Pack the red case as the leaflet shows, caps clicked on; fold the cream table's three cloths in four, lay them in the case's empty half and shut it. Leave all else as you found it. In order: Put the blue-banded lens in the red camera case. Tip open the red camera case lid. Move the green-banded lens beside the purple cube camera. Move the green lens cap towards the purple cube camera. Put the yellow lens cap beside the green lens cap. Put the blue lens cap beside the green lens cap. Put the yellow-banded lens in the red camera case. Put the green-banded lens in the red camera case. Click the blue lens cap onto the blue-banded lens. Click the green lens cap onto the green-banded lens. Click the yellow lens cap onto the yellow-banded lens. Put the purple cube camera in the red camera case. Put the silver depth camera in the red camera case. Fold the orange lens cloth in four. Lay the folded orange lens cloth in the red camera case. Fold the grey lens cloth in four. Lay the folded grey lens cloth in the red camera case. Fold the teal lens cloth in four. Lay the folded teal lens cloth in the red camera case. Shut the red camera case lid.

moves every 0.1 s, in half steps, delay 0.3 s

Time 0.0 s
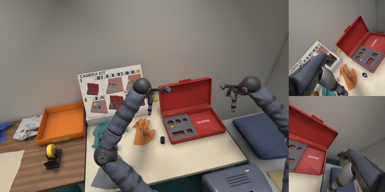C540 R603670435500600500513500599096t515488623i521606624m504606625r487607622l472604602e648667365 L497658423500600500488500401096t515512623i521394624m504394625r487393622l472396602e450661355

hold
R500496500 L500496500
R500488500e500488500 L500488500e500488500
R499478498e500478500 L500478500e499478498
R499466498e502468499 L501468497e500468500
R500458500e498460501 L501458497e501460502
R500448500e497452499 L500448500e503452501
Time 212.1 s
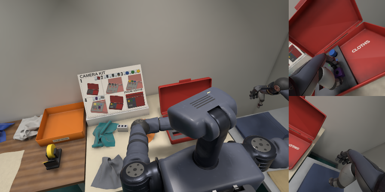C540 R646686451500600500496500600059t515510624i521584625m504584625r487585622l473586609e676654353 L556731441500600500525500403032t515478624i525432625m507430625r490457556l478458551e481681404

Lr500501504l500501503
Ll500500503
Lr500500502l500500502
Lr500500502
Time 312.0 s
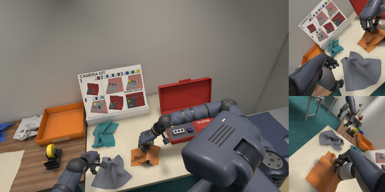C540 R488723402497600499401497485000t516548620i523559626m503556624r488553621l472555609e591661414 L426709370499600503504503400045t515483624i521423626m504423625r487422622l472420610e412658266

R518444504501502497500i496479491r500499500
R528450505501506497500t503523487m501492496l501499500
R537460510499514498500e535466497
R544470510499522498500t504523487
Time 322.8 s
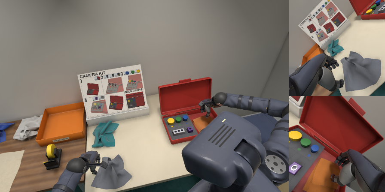C540 R581714457501600497479503598038t515520625i521573625m504574626r488574621l472576609e653651390 L426709370499600503504503400045t515483624i521423626m504423625r487422622l472420610e412658266

R502490490
R500496496500500500500
hold
hold
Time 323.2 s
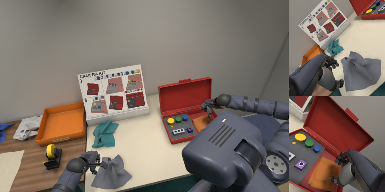C540 R581709452500600500479500598042t515518625i521575625m504575626r488576621l473578609e656651388 L426709370499600503504503400045t515483624i521423626m504423625r487422622l472420610e412658266

R481500490500494500500
R460498476500488500500
R442494463500484500500
R429494456500480500500
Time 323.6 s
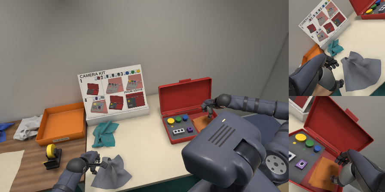C540 R580709451500600500477500597042t515518625i521576625m504576626r488576621l473578609e656651388 L426709370499600503504503400045t515483624i521423626m504423625r487422622l472420610e412658266

R425494454500478500500
R426494451500480500500e464488531
R426494451500480500500e462486532
R424494452498478501500e456484533
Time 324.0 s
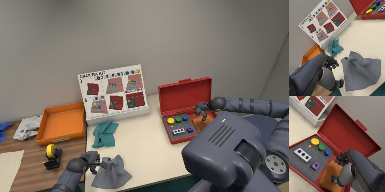C540 R565708442500600501464500593042t515518625i521576625m504576626r488576621l473578609e651650393 L426709370499600503504503400045t515483624i521423626m504423625r487422622l472420610e412658266

R425494454498478501500
R425494454500478500500
R425494454500478500500
R424494452500480500500
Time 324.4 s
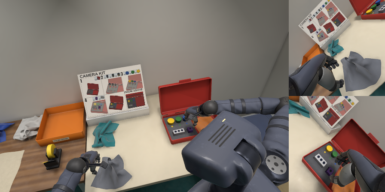C540 R549707432500600500450500586042t515518625i521576625m504576626r488576621l473578609e642647400 L426709370499600503504503400045t515483624i521423626m504423625r487422622l472420610e412658266

R426494451500480500500e441486529
R427494453500478500500e437488527
R425494454499478503500e435490523
R427498453499478503500
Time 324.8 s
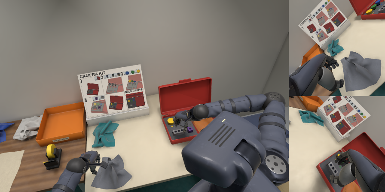C540 R533705422501600500437500578042t515518625i521576625m504576626r488576621l473578609e629645407 L426709370499600503504503400045t515483624i521423626m504423625r487422622l472420610e412658266

R427504453500480500500
R427510453500480500500
R428516450501478502500e428504514
R429518452501478502500
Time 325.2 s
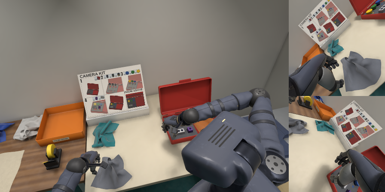C540 R517705412500600500425500566042t515518625i521576625m504576626r488576621l473578609e614644412 L426709370499600503504503400045t515483624i521423626m504423625r487422622l472420610e412658266

R429518452501480502500
R429518452499480503500 L500502500r500501500
R429518452499478503500e428512500 L497510499499508498500
R429518452501478502500e425506495 L492520498499516498500m500501500l500501500
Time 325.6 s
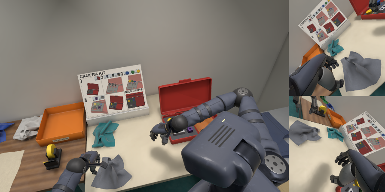C540 R501709401500600501416499554042t515518625i521576625m504576626r488576621l473578609e598646414 L426709370499600503504503400045t515483624i521423626m504423625r487422622l472420610e412658266

R429518452501480502500 L486532496502522499500
R429518452501480502500 L483538493502526499500i500501500m500500501
R429516452501480502500 L481538494500528500500t500499500m500501500
R431518451501478502500 L484542495500530500500r500501500
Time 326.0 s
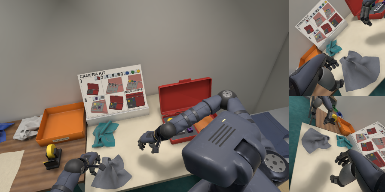C540 R486713391499600501408499540042t515518625i521576625m504576626r488576621l473578609e582648413 L424714369500600502493503400045t515483624i521423626m504424625r487423622l472421610e412659265

R431518451501478502500e429512477 L486542496500528500500
R429520452499480503500e432514475 L489542497500524500500e497504511
R434532458501480502500 L492542498501514502500
R444548464501480502500e447552474 L496542500
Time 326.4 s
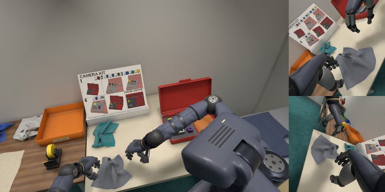C540 R470717380498600501403498525042t515518625i521576625m504576626r488576621l473578609e566652409 L421722368501600502472503404043t515482624i521424626m504424625r487423622l472421610e412661267

R459566474500484500500e471590479 L500546500
R473574487499490503500e490610481 L500544500500500500500
R488564495499494503500e503594485 L502534499
R497542499e507566487 L500518500
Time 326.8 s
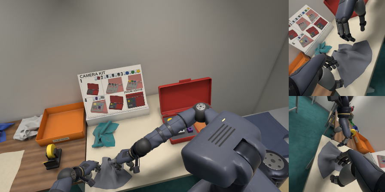C540 R458726372498600501401498511042t515518625i521576625m504576626r488576621l473578609e555663404 L419732368501600503467503406043t515482624i521424626m504424625r487424622l472421610e411662269

R503522501e505538493 L502508499
L502502499
hold
hold
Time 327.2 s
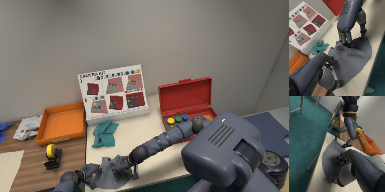C540 R456737372497600500400497508042t515518625i521576625m504576626r488576621l473578609e555678401 L419737368501600503466503406043t515482624i521424626m504424625r487424622l472421610e411664270

hold
R500504500 L500502500
R500506500
R501508497 L500504500
R501508497
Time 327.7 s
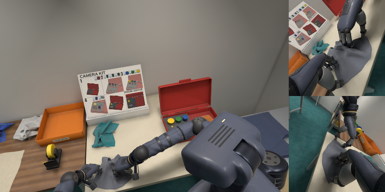C540 R456737372497600500400497508042t515518625i521576625m504576626r488576621l473578609e556678401 L419737368501600503466503406043t515482624i521424626m504424625r487424622l472421610e411664270

R500508500 L502502499
R500508500 L502502499
L500504500
Rt501502500m500499500r500497500l500497500 L498504501i500501500r500502500l500502500
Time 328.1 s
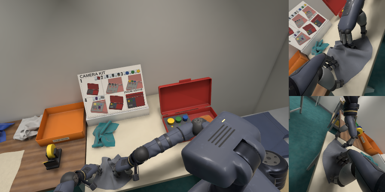C540 R456738372497600500400497508042t515518625i521576625m504575626r488576621l473578609e556679401 L419738368501600503466503406043t515482624i521424626m504424625r487424622l472421610e411664270

Rt501506499i500497499m500498499r500494500l500494500 L498504501t500495500i500504500m500501500r500506500l500507500
Rt501511498i500495499m500497499r500494500 L500504500t500498500i500502500r500501500l500501500
Rt501513498i500494499m500497499 L500506500t500493499i500504499m500502499r500505500l500505500
Rr500498500 Lt501487497i500507498m500504499r500504500l500504500
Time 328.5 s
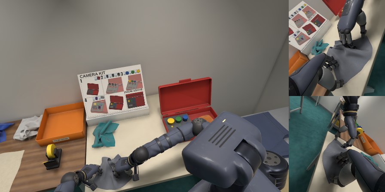C540 R456738371497600500400497508041t514519624i521575625m504575625r488574622l473575609e555679401 L420738368501600503466503406042t515482624i521425626m504425625r487426622l472424610e411664270

R501506502t501503500i500498500m500498500r500498500l500498500 Lt501490499i500506499
R501506502t500499501r500497500l500497500 Lt500505501i500496501m500499501r500496500l500496499
R501508502t500497501i500501501l500497500 L500504500t499512502
R500500500m500499501r500498500l500497500 L500500500t499514502
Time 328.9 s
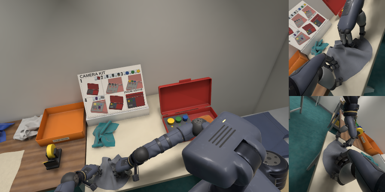C540 R456739371497600500400497508025t515530622i521569624m504572624r488569621l473572609e555679401 L419739368501600503466503406025t516471622i521432624m504428624r487431622l472429610e411664271

Ri500500501m500499501r500498500 Lt500511501i500498500
Ri500499500m500498501 Lt501508501
Ri500498500l500499500
Rt500501500r500499500l500499500
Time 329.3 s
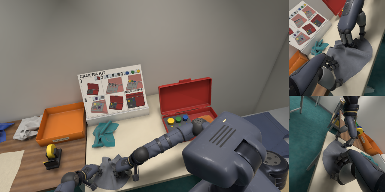C540 R456738371497600500400497508027t515528623i521570625m504570625r488567621l473568609e555679401 L420738368501600503466503406041t514482624i521426626m504426625r487426622l472424609e411664271

Rt500500501m500499500r500499500 Lt501501501
Rl500499500 Lt501500500
R501504502r500498500l500498500 L499506498t501499500
R501506502m500499500 Lt501499500
R500508500i500499500r500498500l500498500 L500506500t501498500
Rm500499500 Lt501498500
Rt500499500m500499500 Lt501497500
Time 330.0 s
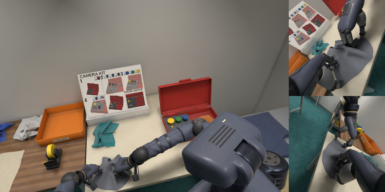C540 R456738371497600500400497508024t515529624i521568625m504568625r488563621l472565609e555679401 L419738368501600503466503406043t515484625i521426626m504426625r487426622l472424609e411664271

R499510503 L500508500i500501500m500501500r500501500l500501500
Lt501493499i500503499r500506500l500506500
Lt501485498i500507499m500504499
Lt502479495i500510498m500506498l501505500
Lt500500501i500500501m500501500r500498500l501498500
Lt500501501i500500501m500501501r500503500l500503500
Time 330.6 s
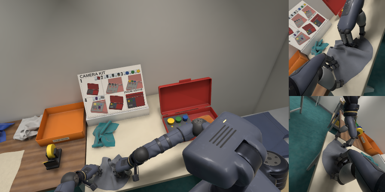C540 R456738371497600500400497508024t515528624i521567625m504567625r488563621l472565609e555679401 L420738368500600502466502406035t515478624i521429625m504427625r487430622l472428609e411664271

L498506501t500498500i500501500m500502500r500504500l500504500
Li500505499r500506500l500506500
Lt500497500i500503500m500503500
Lt500501500i500501500r500501500l500501500
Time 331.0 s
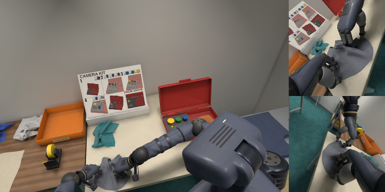C540 R456738371497600500400497508024t515529624i521567625m504567625r488563621l472565609e555679401 L420739368501600503466503406023t515470623i521433625m504431625r487433622l472431609e411664271

L499508498t500504502i500498501m500500501r500498500l500498500
Rl500501500 Lt499507502i500497501r500496500l500496500
Ri500499500m500499500r500504500l500504500 Lt499505502i500498501m500500501r500498500l500498500
R499512503t500503500i500498500r499500500l500500499 L497510499t500502501i500501500r500504500l500504500
Rt501509498i500495499m500498500r500499500l500499500 Lt500496499i500504499m500502499r500506500l500506500
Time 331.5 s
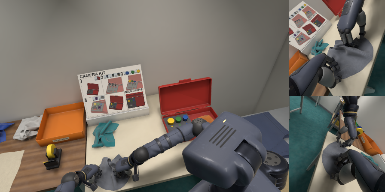C540 R456738371497600500400497508023t515529624i521567625m504567625r488563621l472565609e555679401 L420739368501600503466503406018t515467623i521435625m504433625r487434622l472432609e411664271

Rt501515496i500492498m500496499
R499510503r500498500l500498500
Rt501512496i500493498m500496499 Lt501494499i500504499m500502500
R501508502t501506498m500497500r500498500l500498500 Lt502488496i500506498m500503499
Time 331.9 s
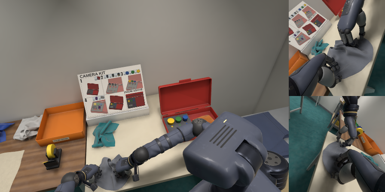C540 R456739371496600501400496508012t516536622i521563624m504565624r488562621l472565609e555680400 L420739368501600503466503406014t515465622i521438624m504435624r487438622l472437609e411665271

Rt500501500i500498500m500499501l500498500 Lm500503500r500501500
R501508502t500497502i500500501r500499500l500498500 Lt500495498r500502500l500501500
R501510502t499494503i500502501m500501502r500499501l500498500 L499508498t500501501i500500501l500502500
Rt499493503i500503501r500498500l500498500 Lt499504502i500499501m500500501
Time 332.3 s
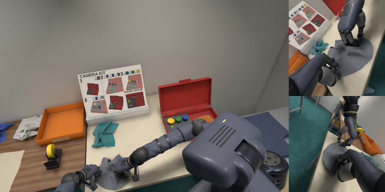C540 R456739371496600501400496508000t516545619i521558623m504561623r488560621l472563609e555680400 L419739368501600503466503406002t517457620i521442623m504437623r487439622l472437609e411665271

Rt499494502r500498500l500498500 Lt499506502i500498501m500499501
Rt500495502i500502501 Li500498501r500501500l500501500
Rt500495502i500502501 L499510498t500503501i500499501m500500501
Rt499492502m500502502r500503500l500504500 Lt500500501i500500501
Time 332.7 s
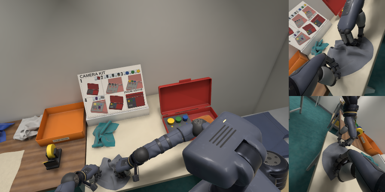C540 R456739371496600501400496508004t516540622i521559624m504560623r487558621l472560609e555680400 L420739368501600504466504406005t516461622i521442623m504438624r487441622l472439609e411665271

R501510502t500497502m500503502r500500501l501500500 Lt501491497i500504499m500502500
Rt500502500i500499500m500501501r500499500 L499510498t502483493i499508497m500505499r500501500l500501500
Rt501507498i500496499m500500501l500498500 Lt502486494r500502500l500502500
Rt501507498i500495499l500499500 Lt501489495i500506498
Rt502515494i500491497m500496499r500499500l500499500 Lt503479490i500512496m500505499
Rt503523488i499486494m500494498 Lt503477488i500514495m500505498
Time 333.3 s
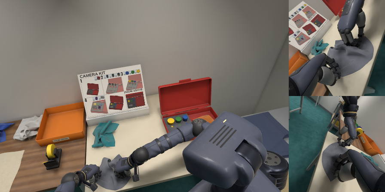C540 R456739371496600501400496508004t516540623i521559625m504560624r487558622l473560609e555680400 L420739368501600504466504406000t516457621i521443623m504441623r487442622l472440609e411665271

Rt503523487i499486494m500494498r500499500l500498500 L499508498r500501500l500501500
Rt503518490r500499500 Lt503476488i499515494m501504498r500502500l500502500
R501510502m501496499 L500508500i498516494
Ri499486494m501495499l500499500 L500506500
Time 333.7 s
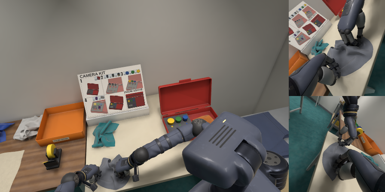C540 R456739371496600501400496508000t515551619i521555624m504557622r488556621l473559609e555680400 L419739368501600504466504406000t516456621i522443624m504445623r487444622l472442609e411665271

Rt504517491r500499501 Li498517494m500505499r500501500
R501510502l500499500 Lt503476487r500501500l500501500
Li499518493
Ri499485494m500495498r500499500l500499500 Lt503475487i498518493m500505498r500502500l500502500
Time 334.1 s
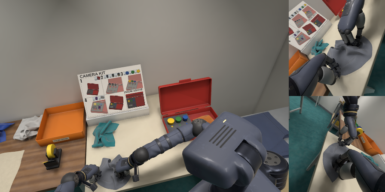C540 R456739371496600501400496508000t515552619i521556624m504556623r488555622l472557609e555680400 L420739368501600503466503406000t516456621i521443625m505445623r487446622l472444609e411665271

Rt504518490
Rm500494498 Lt503475487m500505498
Rl500499500 Li499519492
Ri497485494 Lt504474486m501505498l501501500
Lr500501500
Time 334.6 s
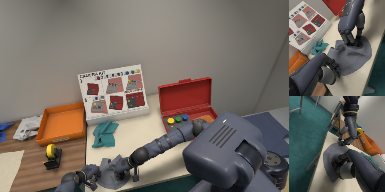C540 R456739371496600501400496508000t515552619i523555624m504556623r488554622l472556609e555680400 L420739368501600503466503406000t515455621i520443625m504446623r487448622l472446609e411665271

Lm500506497
Ri499484493m501494498r500499500 Lm500506497
hold
R502506504t504519489 L499504498
R501500502e504510498 L499496498t503474486
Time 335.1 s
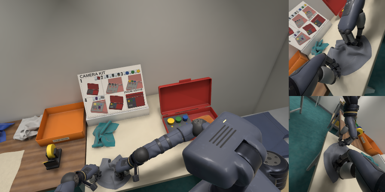C540 R456739371496600500400496508000t514552619i521556625m504556623r488553622l472555609e555680400 L420739368501600503466503406000t516455622i522443625m504446624r487449622l473447609e411665271

R501492502l500499500e504512498 L500488500
R501482502e504508500 L500480500
R500474500m500493497e503500501 L500474500i497520492
R499470498i498483493 L501470502
R500468500 L501466502
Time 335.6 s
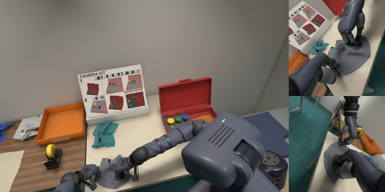C540 R456738371497600500400497508000t515552619i522556625m504556624r488553622l472555609e556681400 L419738368501600503466503406000t516455622i523443625m504446624r487449622l473447609e411664270

R500464500 L500466500t505474486i501521491m500506498l500501500
R500472500t500490506i497498501m500499502r500495500l500495500 L500474500r500501500
R500486500t500489506r500498500l500499500 L500486500
Ri497497501m500498502
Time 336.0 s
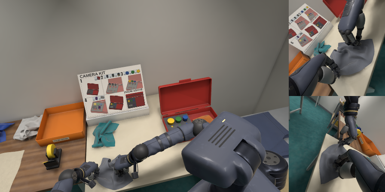C540 R456732371497600500400497508000t515554618i524553624m504554623r488552622l472554609e556680401 L419731368501600503466503406000t514454622i517442626m504447623r487449622l473447609e411662269

Rt502500500i498493497m500499499 Li502522491
R500500500t502499501i499494498m500499499r500501500 L500500500
Rt502499501 Lt504473486m501507497
Rt501497501i500495499 Ll500501500
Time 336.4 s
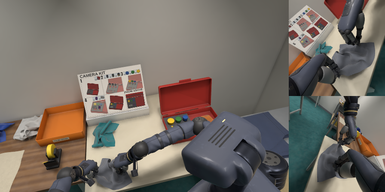C540 R456728372497600500400497508000t514549622i522555627m504553626r488550622l472552609e556678401 L419728368501600503466503406000t514454622i517442626m503447624r487450622l473448609e412662268

Ri500495499 Lr500501500
Rt501497500
Rt501497500m499500500 Lt502474485
hold
